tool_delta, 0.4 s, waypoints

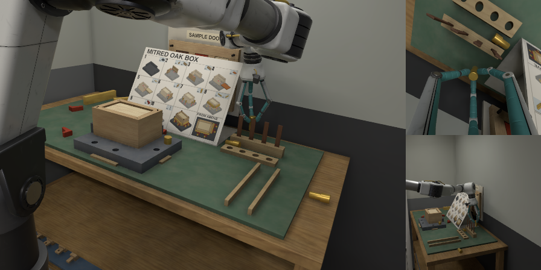R 205 361 1052, 15 98 9, -86 9 50, 19, tips 0 -15 200, 14 9 200, -14 8 200. Base. Camera 456, 3 39 92, 100 -8 0

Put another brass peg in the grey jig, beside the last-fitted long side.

R527499401499499494485t500506498i491495497m509495497 B500500500
